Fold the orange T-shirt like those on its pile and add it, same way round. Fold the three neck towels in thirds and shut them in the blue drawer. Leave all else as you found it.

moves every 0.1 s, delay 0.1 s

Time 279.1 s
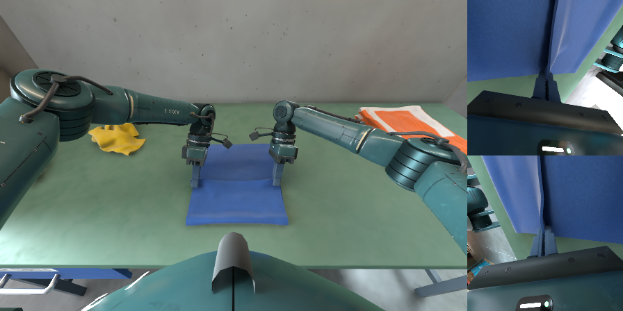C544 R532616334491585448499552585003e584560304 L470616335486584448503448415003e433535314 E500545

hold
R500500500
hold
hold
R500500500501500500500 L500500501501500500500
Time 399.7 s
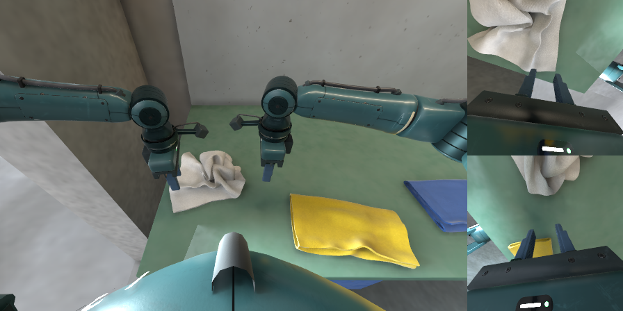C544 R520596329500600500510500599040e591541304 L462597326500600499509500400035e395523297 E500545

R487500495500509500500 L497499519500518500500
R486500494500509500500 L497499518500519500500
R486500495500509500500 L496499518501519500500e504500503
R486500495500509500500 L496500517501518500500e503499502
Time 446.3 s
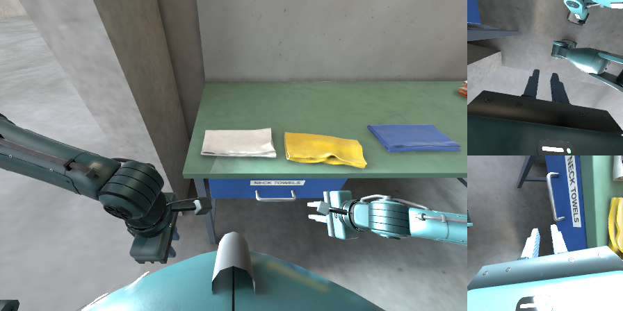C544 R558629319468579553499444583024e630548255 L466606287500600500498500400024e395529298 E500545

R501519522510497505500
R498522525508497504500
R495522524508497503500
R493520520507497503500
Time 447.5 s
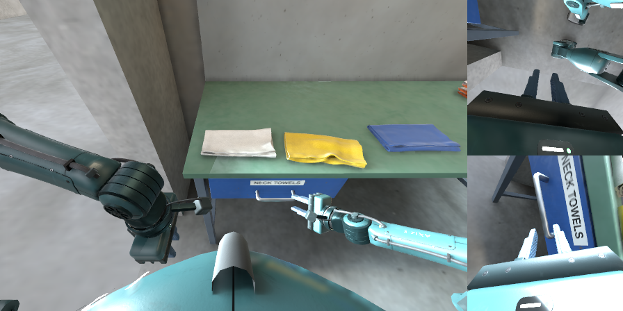C544 R552646336454557568501424564032e623571258 L466606287500600500498500400024e395529298 E500545

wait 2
R499501502
R497503504
R495505507
R494507509
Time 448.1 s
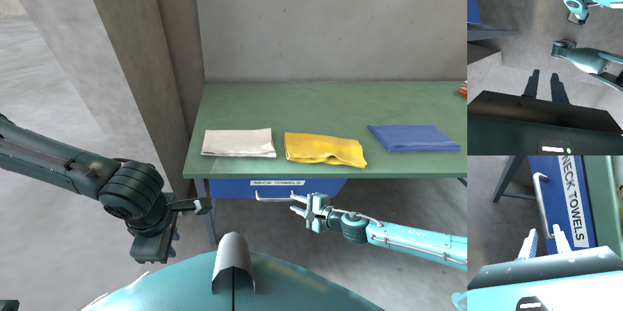C544 R551648338454557568501424564032e622572259 L466606287500600500498500400024e395529298 E500545

R493507510
R494507509
R495506508
R496506506
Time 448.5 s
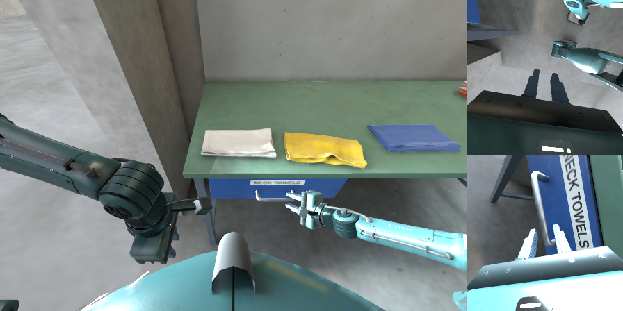C544 R549651342454557568501424564032e618575263 L466606287500600500498500400024e395529298 E500545

R497504505
R498503503
hold
hold
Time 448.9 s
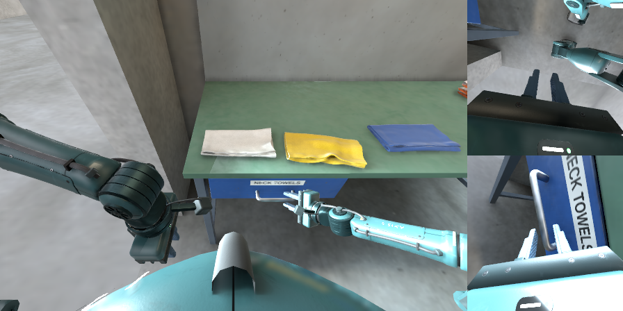C544 R548652343453557568501424565032e617577264 L466606287500600500498500400024e395529298 E500545

R500500501501500500488
hold
hold
hold
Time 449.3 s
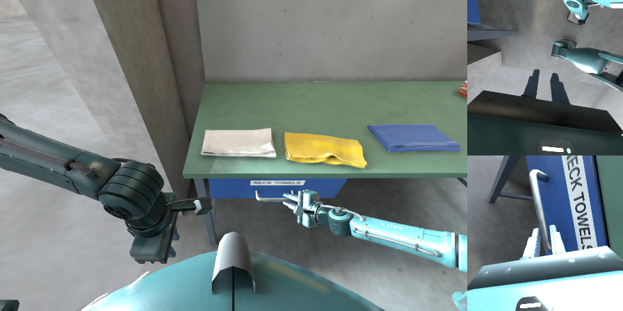C544 R547652344453556568501423564020e617577263 L466606287500600500498500400024e395529298 E500545

R500500499500500500480
hold
hold
hold
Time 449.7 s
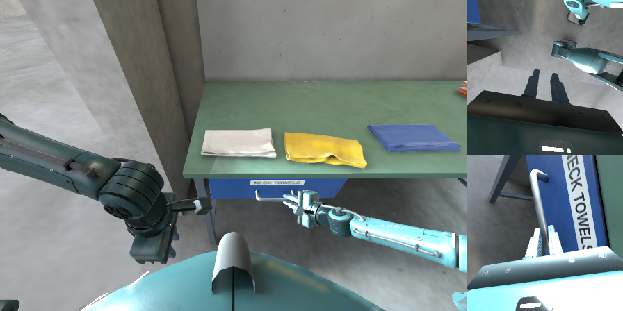C544 R547652344453556568501423564014e617577263 L466606287500600500498500400024e395529298 E500545

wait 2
R500500499
R500500497
R500500494
R500500490
R500500486
R500500483
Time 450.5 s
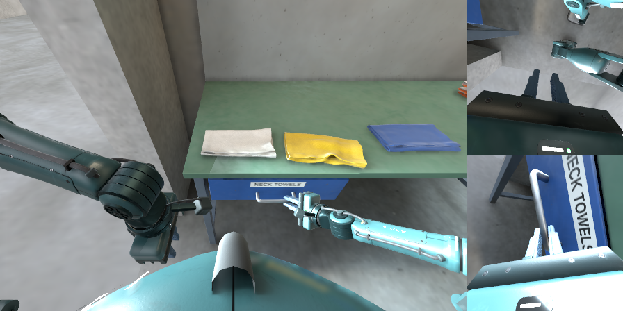C544 R547652341454556568501423564014e617577262 L466606287500600500498500400024e395529298 E500545

R500500480
R500500478499500500500
R500500474
R500500472
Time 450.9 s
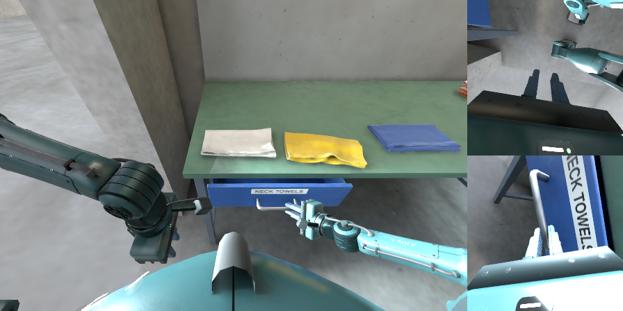C544 R547652331454556569501423564014e620577255 L466606287500600500498500400024e395529298 E500545

R500501470
R499501470
R499501469
R499501470
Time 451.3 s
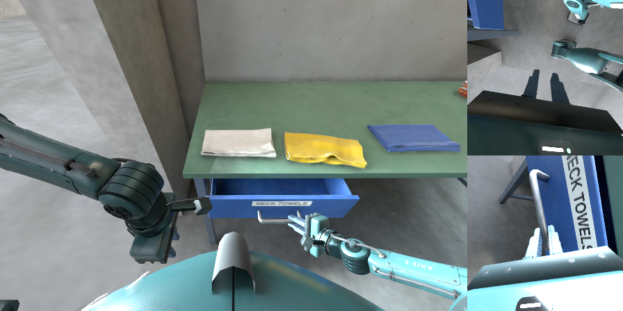C544 R547652319454556569501423563014e622576247 L466606287500600500498500400024e395529298 E500545

R499501469
R499501470
R499501470
R499501470
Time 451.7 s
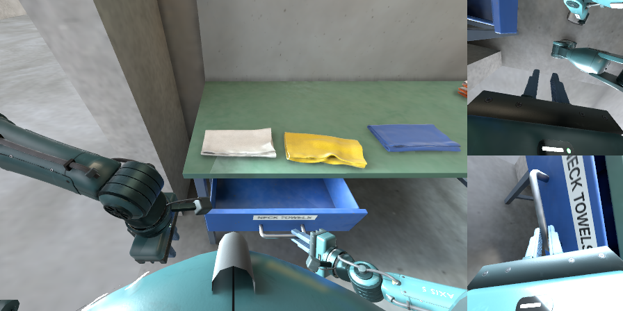C544 R547652307454556569501423563014e624574240 L466606287500600500498500400024e395529298 E500545

R499501470
R499501472
R499501474
R498501476499499500500
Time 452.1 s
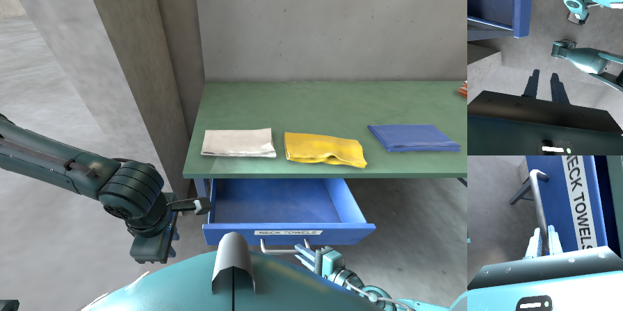C544 R547651297454556569501423563014e625573236 L466606287500600500498500400024e395529298 E500545

R498501477
R498501479
R498501481
R498501482
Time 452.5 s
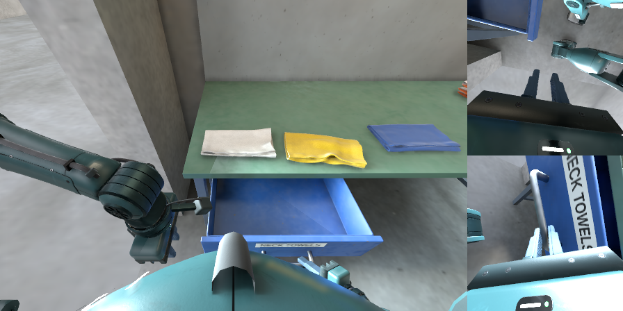C544 R547651288454556569501423563014e626571232 L466606287500600500498500400024e395529298 E500545

R498501484
R498501485
R498501486
R498501487
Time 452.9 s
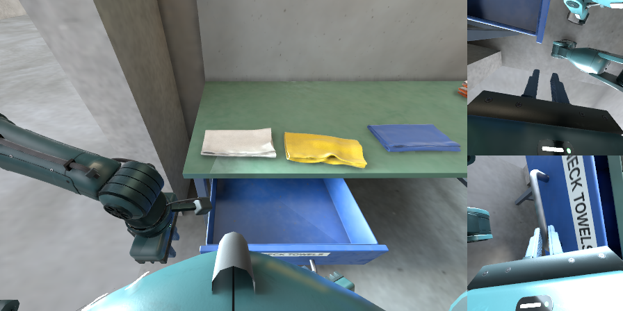C544 R547651282454556569501423563014e626570231 L466606287500600500498500400024e395529298 E500545

R498501487
R498501488
R498501489
R498501490
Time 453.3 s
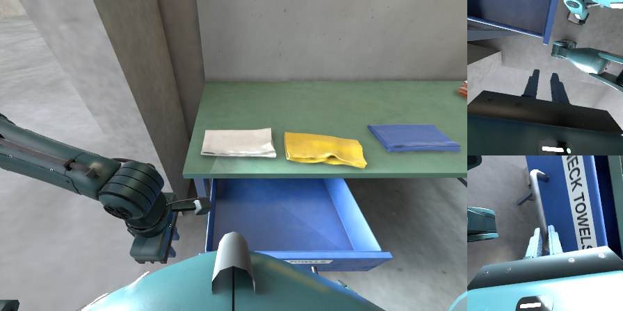C544 R547651278454556569502423563014e627570230 L466606287500600500498500400024e395529298 E500545

R498501491
R498501492
R498501494
hold
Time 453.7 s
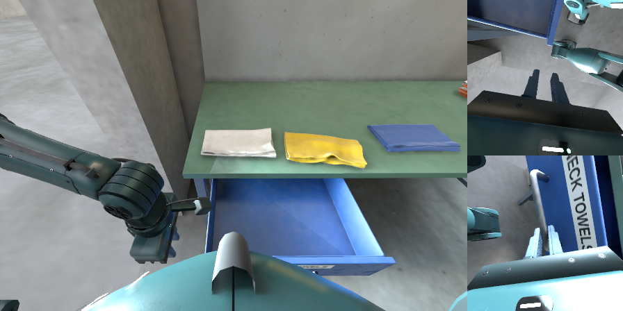C544 R547651275454556569502423563014e627569229 L466606287500600500498500400024e395529298 E500545

hold
R498501495
R498501492
R498501490
R498501489
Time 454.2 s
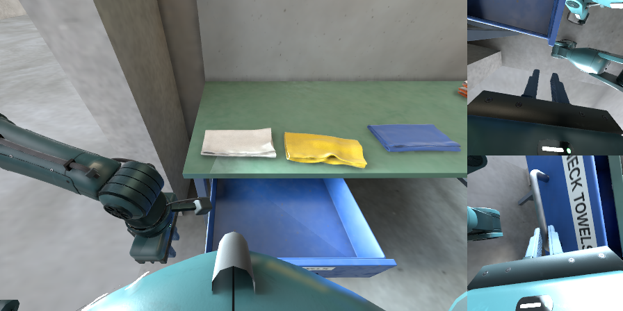C544 R547651274454556569502423563014e627569228 L466606287500600500498500400024e395529298 E500545

R498501490
R498501492
R498501495
R498501496499499500518
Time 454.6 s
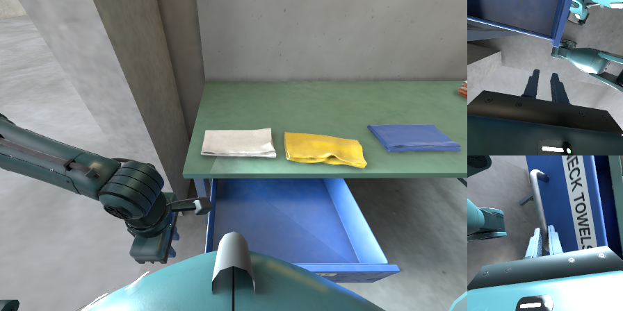C544 R547651271454556569502423563014e627569228 L466606287500600500498500400024e395529298 E500545

hold
hold
hold
R500500501
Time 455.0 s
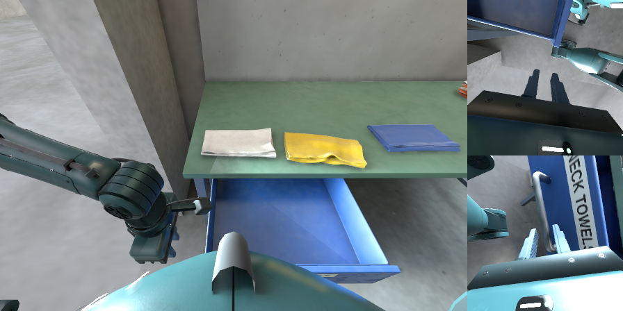C544 R546652270454556568501423564032e627569228 L466606287500600500498500400024e395529298 E500545

R500500501
hold
hold
hold
R504496496
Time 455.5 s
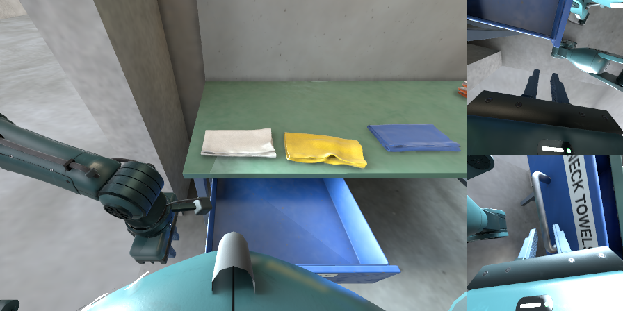C544 R546652270454556568501423564032e627569228 L466606287500600500498500400024e395529298 E500545

R509490491
R514482490503499500500 L500500500500499500500
R517476492505499500500
R517472496506498501500
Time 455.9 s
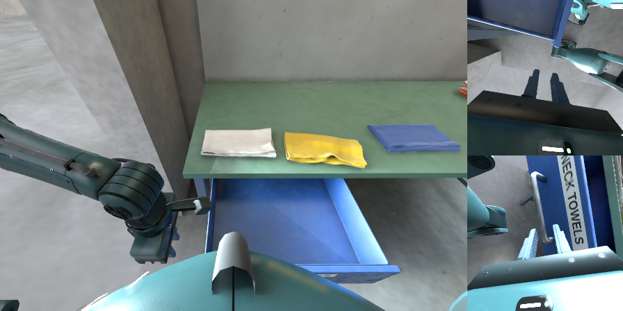C544 R551646267453555570500421562032e629563228 L466606287500600500499500400024e395529298 E500545

R517469501507498501500
R516467505508498502500 L500500501
R513466509509498502500 L501500503
R510468515509498501500 L501500507
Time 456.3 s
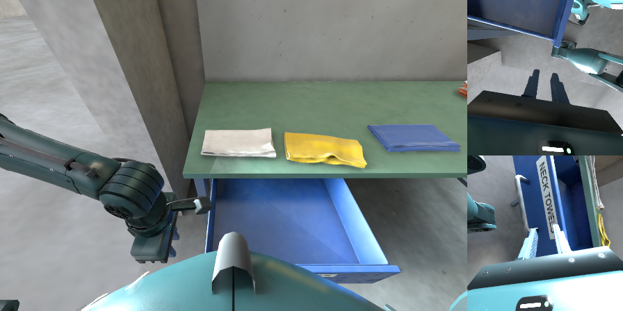C544 R558632268451546573500416553032e633550231 L466606288500600500499500400024e395529298 E500545

R508470522508498501500 L502500511
R506477528503499501500 L502501515501501500500
R504483531499500501500 L502501517501501500505
R503488533496501500500 L503501518
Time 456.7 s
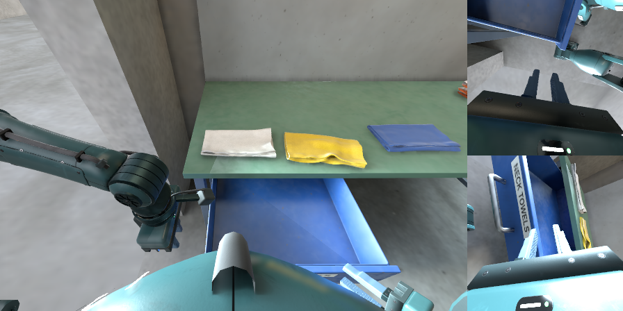C544 R562621278448540576500412547032e633538236 L467606293500600501498501400024e395529299 E500545

R502491535495501500506 L503501520501500500500
R501493535494501500500 L503501521
R501494535494501499500 L504501522
R500494533492503498500 L504501523501501500500
